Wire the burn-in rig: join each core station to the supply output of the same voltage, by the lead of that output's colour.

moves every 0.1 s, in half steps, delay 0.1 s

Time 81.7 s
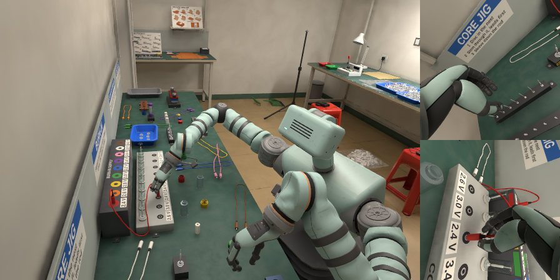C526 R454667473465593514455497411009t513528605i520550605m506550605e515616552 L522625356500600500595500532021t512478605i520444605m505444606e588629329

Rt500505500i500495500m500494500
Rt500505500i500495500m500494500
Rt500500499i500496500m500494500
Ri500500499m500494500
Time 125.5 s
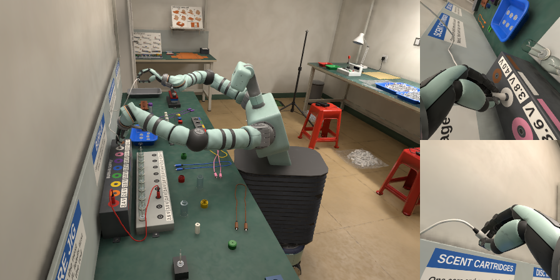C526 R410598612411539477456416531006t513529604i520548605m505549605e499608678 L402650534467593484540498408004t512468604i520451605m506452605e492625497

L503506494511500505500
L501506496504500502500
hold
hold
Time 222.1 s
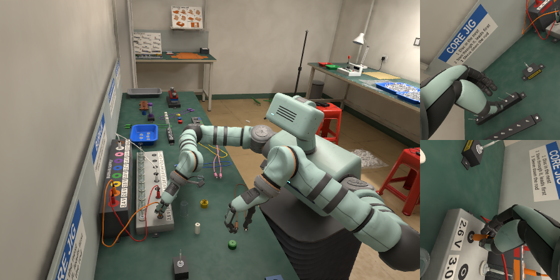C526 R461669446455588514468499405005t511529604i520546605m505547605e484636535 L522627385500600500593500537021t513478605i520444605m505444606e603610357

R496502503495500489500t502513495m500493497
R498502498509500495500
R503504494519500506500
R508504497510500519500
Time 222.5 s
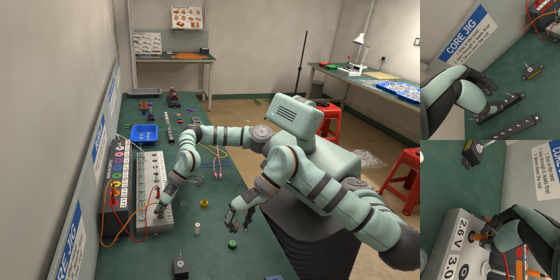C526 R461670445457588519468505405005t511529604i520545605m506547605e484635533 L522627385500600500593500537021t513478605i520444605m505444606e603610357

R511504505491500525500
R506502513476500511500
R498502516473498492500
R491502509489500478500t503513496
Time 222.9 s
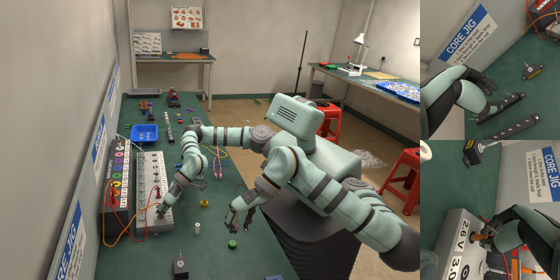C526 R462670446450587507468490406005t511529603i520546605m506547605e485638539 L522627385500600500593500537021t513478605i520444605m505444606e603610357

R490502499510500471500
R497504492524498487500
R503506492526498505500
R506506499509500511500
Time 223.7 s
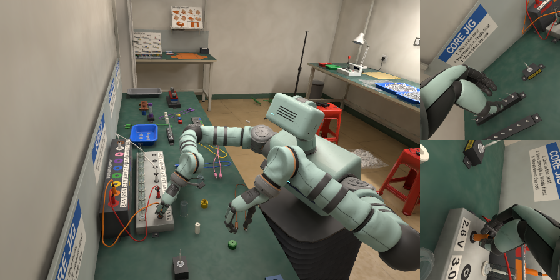C526 R461670446454588513468498405004t511529604i520545605m506547605e485637536 L522627385500600500593500537021t513478605i520444605m505444606e603610357

R500504502500500500500
hold
hold
R498504504497500492500t505515495i498493497
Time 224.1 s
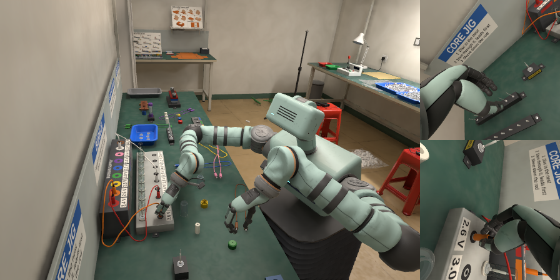C526 R461671446454588513468498405005t512529604i520545605m506547605e485637536 L522627385500600500593500537021t513478605i520444605m505444606e603610357

R496504503498500488500m499492496
R498504500511500493500
R503506494522500505500
R506508497510500519500
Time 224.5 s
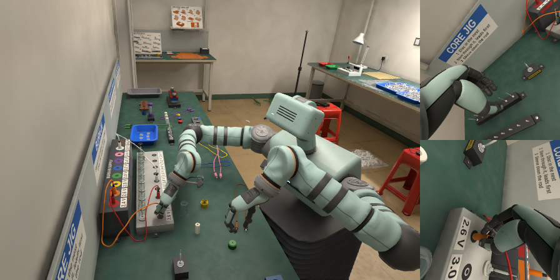C526 R461671446457588519468505406004t512529604i520546605m505546605e484635533 L522627385500600500593500537021t513478605i520444605m505444606e603610357

R509506505491500527500
R505504511476500511500e504516535
R496504512473498491500
R491502507489498476500
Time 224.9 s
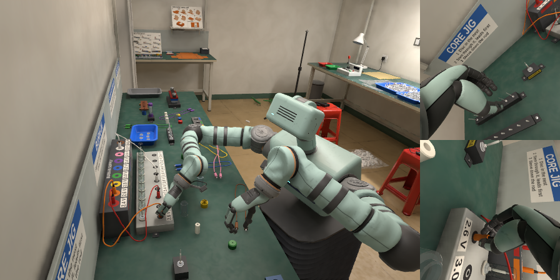C526 R462671446451587508468490406004t512529604i520546605m505546605e485637539 L522627385500600500593500537021t513478605i520444605m505444606e603610357

R490502501509500473500
R497504494522500487500
R503506492527498508500
R506508499513498524500
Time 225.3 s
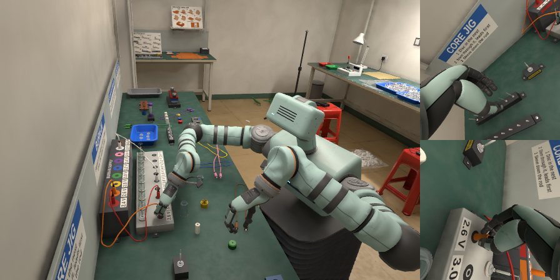C526 R461671446458589519468505405004t513529604i520546605m505546605e484634533 L522627385500600500593500537021t513478605i520444605m505444606e603610357

R507508505491500527500
R505506509476500511500
R499504510475500493500
R497504506491500489500
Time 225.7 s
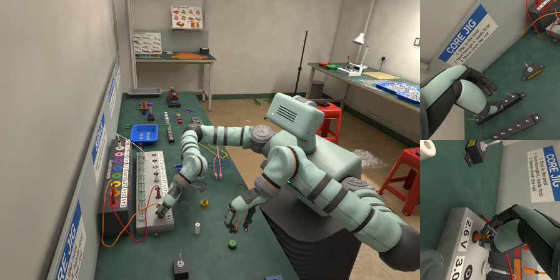C526 R462672446450586508468490406004t513529604i520546605m505546605e485637539 L522627385500600500593500537021t513478605i520444605m505444606e603610357

R498504500511500489500
R498502498513500494500
R500500500
R502496500t502515495m500493497
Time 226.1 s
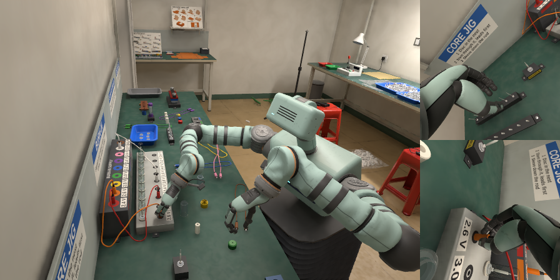C526 R461672446454588513467497406004t513529604i520546605m505546605e485636536 L522627385500600500593500537021t513478605i520444605m505444606e603610357

R502494500
R502494500
R502494500
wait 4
R502494498
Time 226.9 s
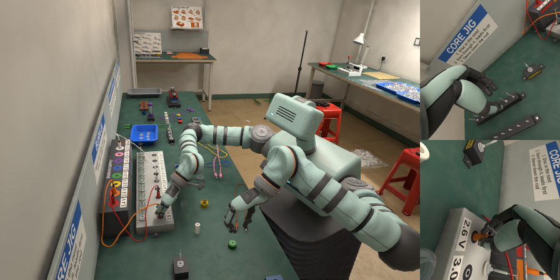C526 R461671446454588513467497406005t514529604i520546605m506546605e485635536 L522627385500600500593500537021t513478605i520444605m505444606e603610357

hold
Rt500515494
hold
hold
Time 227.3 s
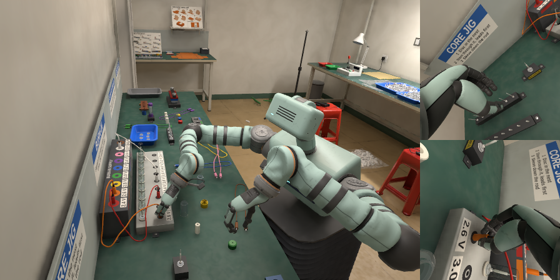C526 R461671446454588513467497406005t513529604i520546605m506546605e485635536 L522627385500600500593500537021t513478605i520444605m505444606e603610357

Rt500508498i499496499m499496498
Rt501500500i500501500m500499500
Rt500499500m500501500
Rt500499500i500502500m500502500
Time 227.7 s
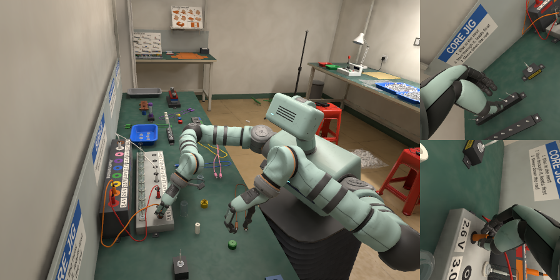C526 R461671446454588513467497406008t514527604i520547605m506547606e485635536 L522627385500600500593500537021t513478605i520444605m505444606e603610357

Rt500499500i500502500m500502500
Rt500498500i500503500m500503500
Rt500492500i500509500m500510499
Rt499493500i500509500
Rt499496500
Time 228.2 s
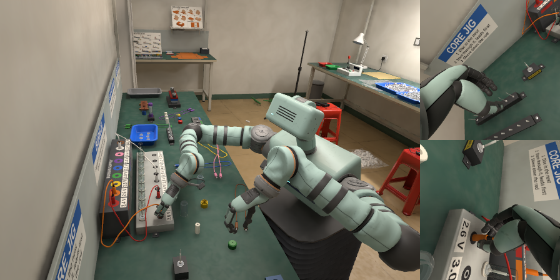C526 R461671446454588513467497406019t514522605i520554605m506554605e485635536 L522627385500600500593500537021t513478605i520444605m505444606e603610357

hold
R502496502
Ri500501500
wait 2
R504496501
R504492501
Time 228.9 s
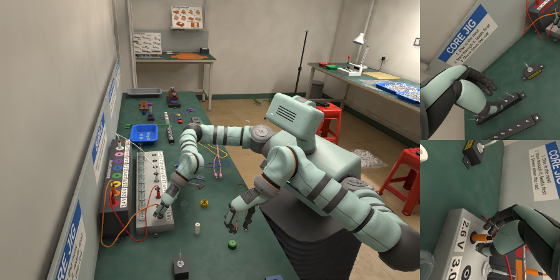C526 R461671446454588513467497406026t513519605i520559605m506558605e485635536 L522627385500600500593500537021t513478605i520444605m505444606e603610357

R508480499
R516466498
R525450497
R534434498
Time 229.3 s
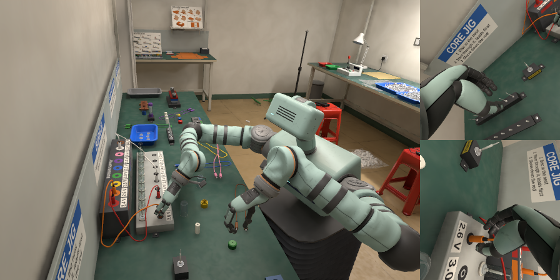C526 R464666445454588513467497406026t513519605i520559605m506558605e484632535 L522627385500600500593500537021t513478605i520444605m505444606e603610357

R544416500
R552402503e506438487
R556398505
R556400505
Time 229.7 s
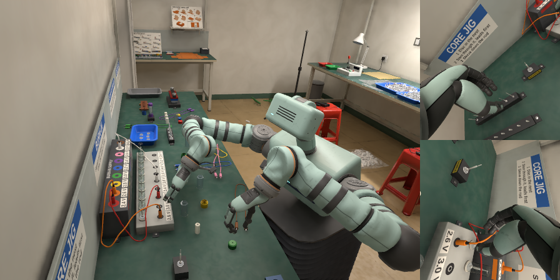C526 R474647445454588513467497406026t513519605i520559605m506558605e486618533 L522627385500600500593500537021t513478605i520444605m505444606e603610357

R548414506
R534440504
R518466502
R508486501
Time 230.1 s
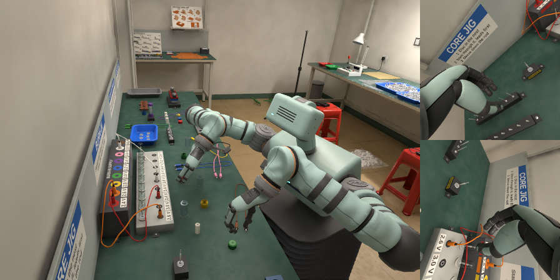C526 R482631446454588513467497406026t513519605i520559605m506558605e488609531 L522627385500600500593500537021t513478605i520444605m505444606e603610357

hold
hold
R502496502
hold
hold
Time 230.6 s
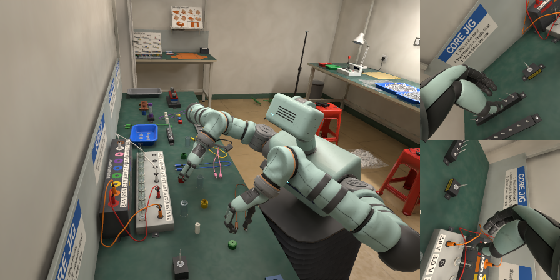C526 R483631446454588513467497406026t513519605i520559605m506558605e488609531 L522627385500600500593500537021t513478605i520444605m505444606e603610357

R499498504
hold
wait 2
B500499499
B501494496
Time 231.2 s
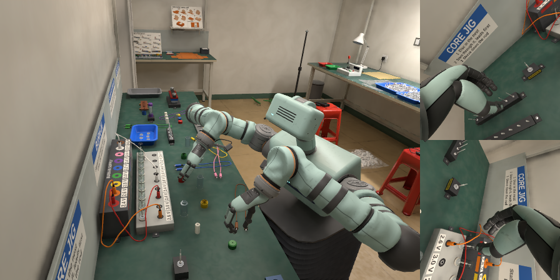C526 R483631446454588513467497406026t513519605i520559605m506558605e488609531 L522627385500600500593500537021t513478605i520444605m505444606e603610357

B502488492
B502482488
B503476484
B504470480
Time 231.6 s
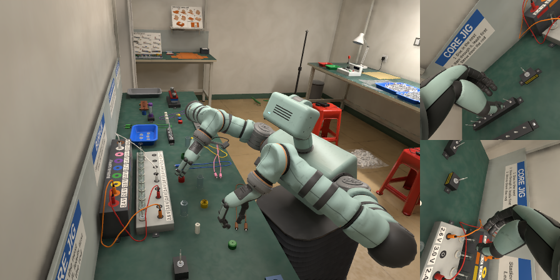C526 R478631455455588515464498407026t513519605i520559605m506558605e485609542 L515627392500600500594500535021t513478605i520444605m505444606e593610364

B505464475
B505459472
B505455469
B506450465
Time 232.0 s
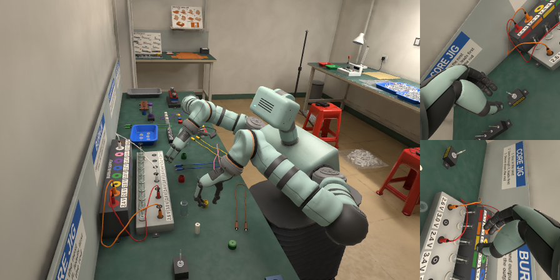C526 R465631480456588518457497410026t513519605i520559605m506558605e479609568 L497627415500600500596500527021t513478605i520444605m505444606e571610381

B506445462
B507441460
B507438458
B507435455
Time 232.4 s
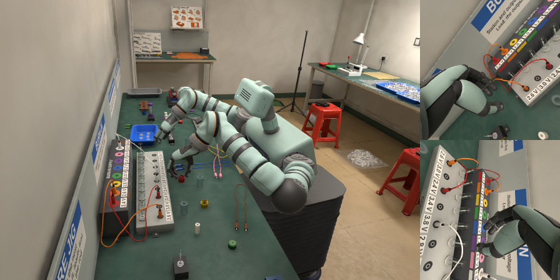C526 R450631519458588523447497415026t513519605i520559605m506558605e474609606 L474627451500600500599500515021t513478605i520444605m505444606e543610410

B507433454
B507431453
B507430452
B507429451
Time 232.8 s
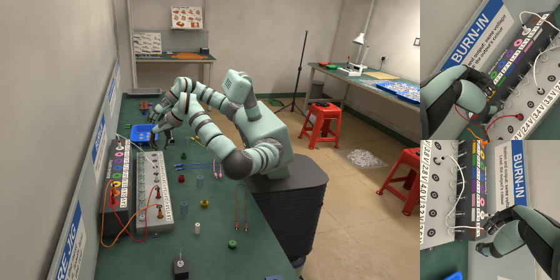C526 R438631568462588529435497424026t513519605i520559605m506558605e474609652 L452627497500600500600500501021t513478605i520444605m505444606e514610447

B507428450
B507428451
B508429452
B508431453
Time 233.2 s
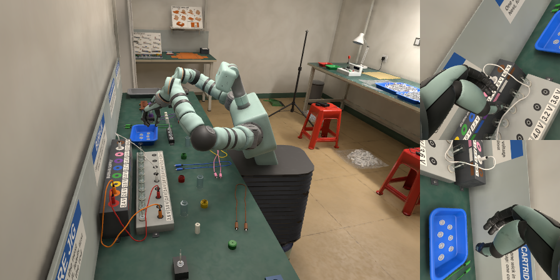C526 R433631622467588534424497435026t513519605i520559605m506558605e481609699 L436627550500600500599500486021t513478605i520444605m505444606e490610490

B507433454
B506435455
B506438457
B507442460
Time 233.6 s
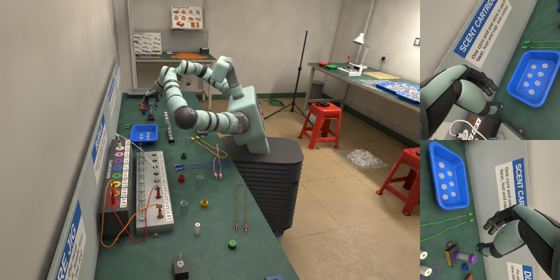C526 R436631672472588539416497446026t513519605i520559605m506558605e494609740 L428627600500600500596500472021t513478605i520444605m505444606e474610533

B506446463
B506450466
B505455469
B505460472
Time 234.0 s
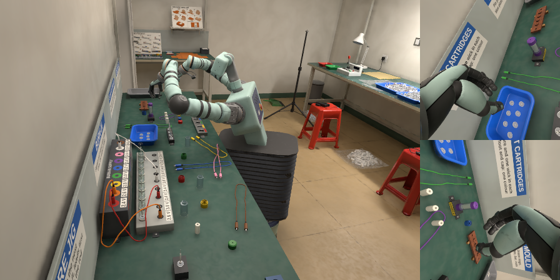C526 R443631711477588541410497456026t513519605i520559605m506558605e508609771 L428627640500600500592500462021t513478605i520444605m505444606e465610567

B504465476
B504470480
B503476484
B503482488
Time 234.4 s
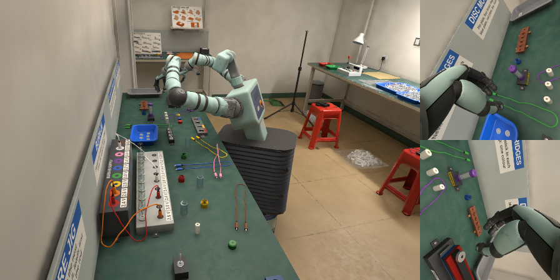C526 R450631736480588543408497462026t513519605i520559605m506558605e518609788 L430627666500600500589500455021t513478605i520444605m505444606e462610588

B502488492
B501495496
hold
hold
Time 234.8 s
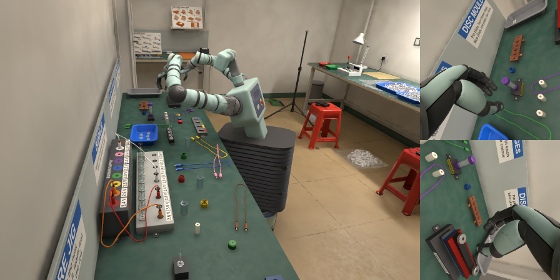C526 R452631743481588543407497464026t513519605i520559605m506558605e520609793 L430627673500600500588500453021t513478605i520444605m505444606e462610593

hold
hold
hold
hold
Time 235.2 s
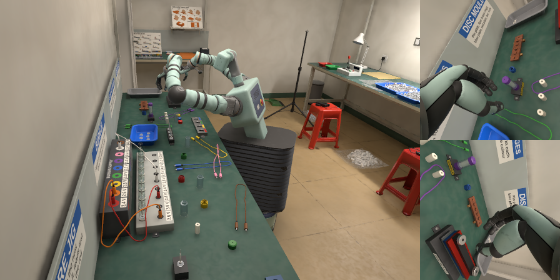C526 R452631742481588544407497464026t513519605i520559605m506558605e520609792 L430627673500600500588500453021t513478605i520444605m505444606e461610593

hold
R499496494494506497500t500499500i500501500m500502500 L495502495500504500500
R492496487487512494500i500502500 L487508490500508502500
R483496478477520491500 L474516485498512504500
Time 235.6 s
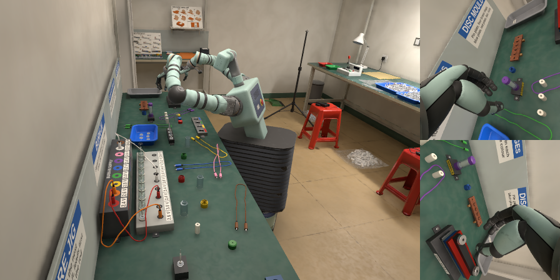C526 R451631741483590541406498467027t513519605i520559605m506559605e519608791 L429628672500600500587500451021t513478605i520444605m505444606e462611591

R478494471468530486500t500499500 L464524479498516504500
R474494466462534483500 L459526477498520504500
R474494464460536485500 L455528474498522504500
R474494464460536485500 L455528476498522504500
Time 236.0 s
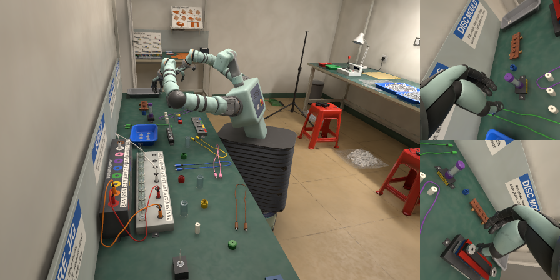C526 R446631734501598519401503489029t513518605i520561605m506560605e513605784 L420634667498600498580501440021t513478605i520444605m505444606e462618588

R474496466460536483500 L457528476498522504500
R476496469460536483500 L457530476498522504500
R476496467460536485500 L457528476497522506500
R476498467458538485500 L457528476497522506500
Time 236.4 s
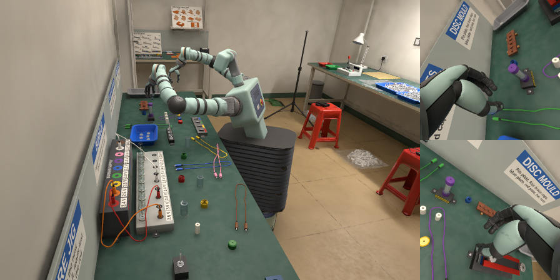C526 R440630725516598486403518514029t513518605i520561605m506560605e508604777 L410641662495600497569501427021t513478605i520444605m505444606e462624586

R476500467460538485500 L457528476497522506500
R476500467460536485500 L457528476498522504500
R478498467460536483500 L457528476498522504500
R478500467460536483500 L457528476497522506500
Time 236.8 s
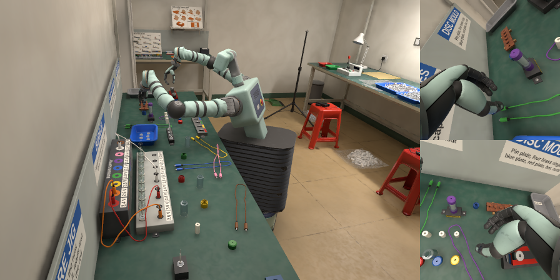C526 R434630716519585452413538533029t513518605i520561605m506560605e504606773 L399648656492600497555502417021t513478605i520444605m505444606e461629586

R478500467460536485500 L457528476495520505500
R480500467458536485500 L457528476495520505500
R480500467458536483500 L457528476497522506500
R480500465460538483500 L457528476497522506500
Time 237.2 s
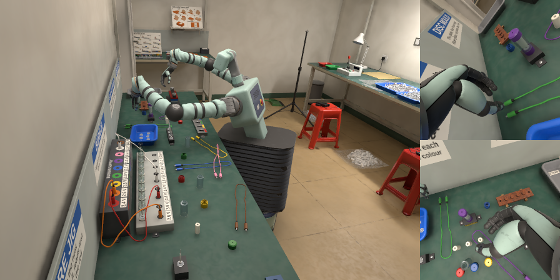C526 R429630707512563423430560539029t513518605i520561605m506560605e501610771 L389655650488599496541501409021t513478605i520444605m505444606e458634591

R480500465460538485500 L455528476497522506500
R482500465462534485500 L459526477498520504500
R484500470464532485500 L462522479496518503500
R489500476473524489500 L472516484496514503500
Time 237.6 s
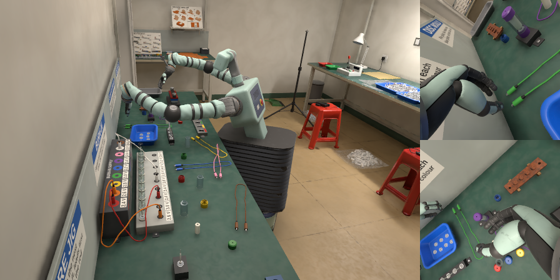C526 R423630699495537407450579535029t513518605i520561605m506560605e500613770 L378662645485599497526501403021t513478605i520444605m505444606e454637600

R496500485483516494500 L485508492498510504500
R501496494490508497500 L497500496
L502496498
R504496501 L504496501
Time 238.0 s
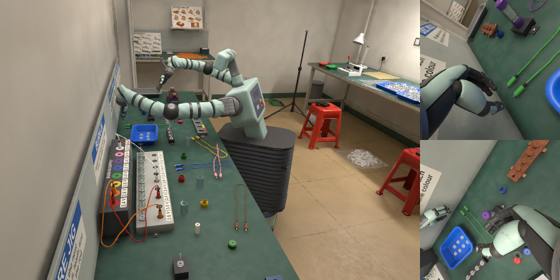C526 R421630696486527405458586530029t513518605i520561605m506560605e499615770 L374664643483599497519500402021t513478605i520444605m505444606e453637603

hold
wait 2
L506494503
R504498502
hold
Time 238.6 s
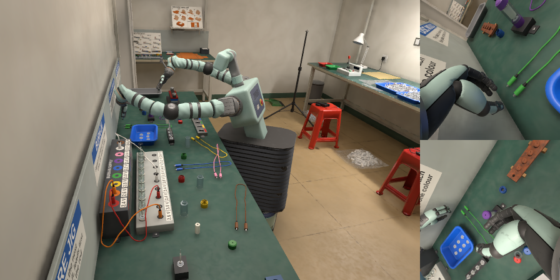C526 R421630696487527405458585530029t513518605i520561605m506560605e499615770 L374664643483598497519500402021t513478605i520444605m505444606e453637603

hold
hold
L509504507500500498500
L514514514501502496500
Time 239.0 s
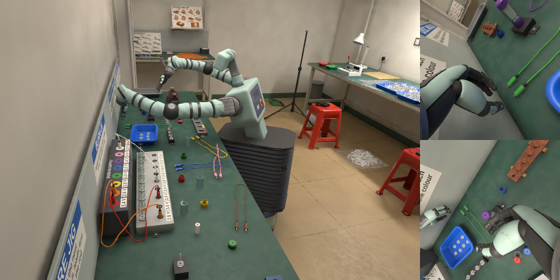C526 R421630696487527405458585530029t513518605i520561605m506560605e499615770 L375665644484599497519500402021t513478605i520444605m505444606e453637603

L518530520501504492500
L519546523501504490500
L516552518501502492500
L511550509
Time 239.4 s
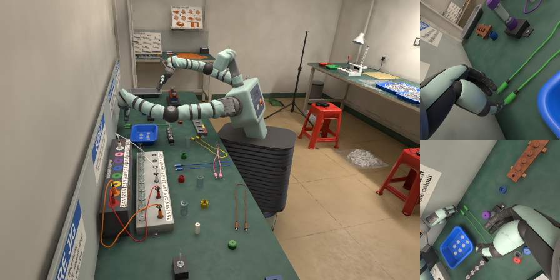C526 R421630696487527405458585530029t513518605i520561605m506560605e499615770 L378675648490599498517499401021t513478605i520444605m505444606e453642604

L507540505
L504530501
L504518501
L504508501
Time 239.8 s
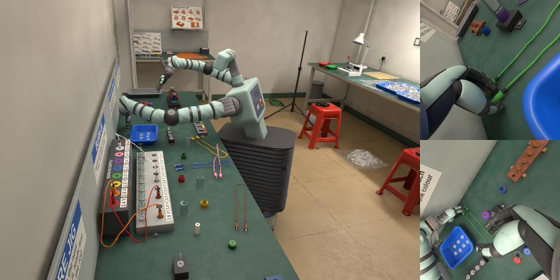C526 R421630696487527405458585530029t513518605i520561605m506560605e499615770 L378683648490599498517500401021t513478605i520444605m505444606e453646604

L504500501
Lm500499500
hold
L504498501500500500500
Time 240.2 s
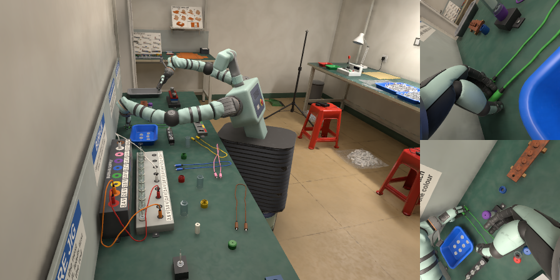C526 R421630696487527405458585530029t513518605i520561605m506560605e499615770 L378683648490599498517500401021t513478605i520444605m505445605e453647604

Lm500498500
hold
hold
Lt500494500i500505500m500504500
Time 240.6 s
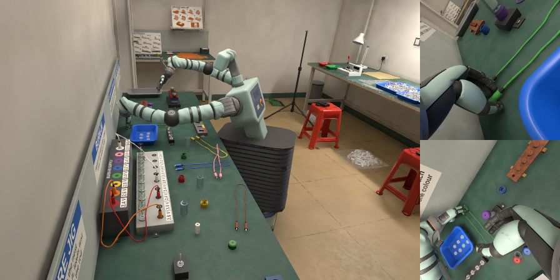C526 R421630696487527405458585530029t513518605i520561605m506560605e499615770 L378683648490599498517500401021t513478605i520444605m505444605e453647604

hold
Lt500494500i500505500m500504500
L502498500t500494500i500506500m500505500
Lt500495500i500506500
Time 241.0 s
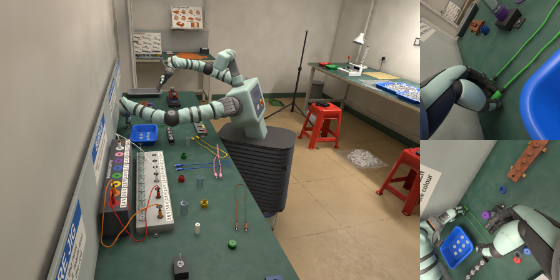C526 R421630696486527405458585530029t513518605i520561605m506560605e499615770 L378683648490599498517500401010t513471605i520448606m505449605e453647604

Lt500499499i500507499m501500500
Lt500494498i499503499m500502499
Lt501488496i498505498m500505498
Lt502482494i498507497m499507497
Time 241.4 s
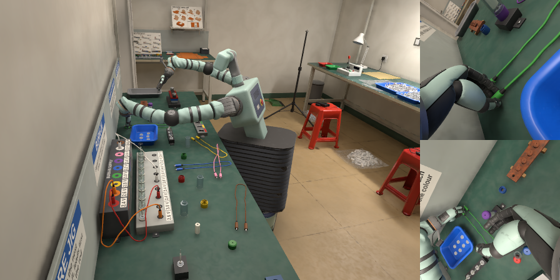C526 R421630696487527405458585530029t513518605i520561605m506560605e499615770 L378683648490599498517500401008t513471605i520450606m506450605e453647604

Li498508497m499507497
Lt502483494i498509497m499508497
hold
R502498498 L504492501
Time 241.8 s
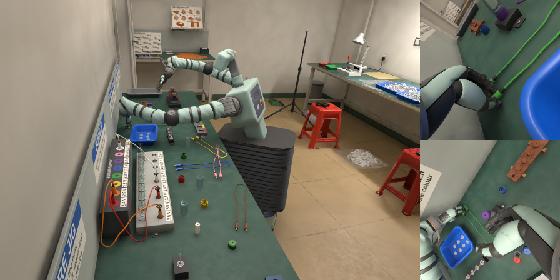C526 R421630696487527405458585530029t513518605i520561605m506560605e499615770 L378683648490599498517500401007t513470605i520450606m505450605e453647604

R499500492 L504480501
R496504481 L504460501
R496510469 L504438501
R493514463 L510428501504496501500
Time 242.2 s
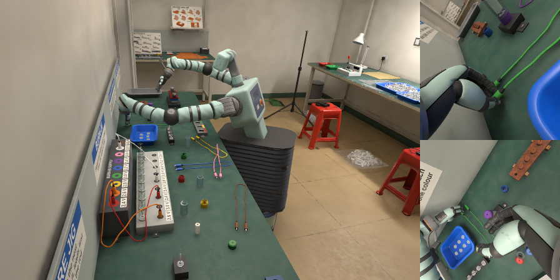C526 R420632692487527405458585530029t513518605i520561605m506560605e498615767 L378676648490599498517500401007t513470605i520450606m505451605e453643604

R491514461 L520428501508490503500
R489514458 L532436500513480506500e519486442
R489516458 L548446502519468506500
R491516459500502502500 L560452504525462509500
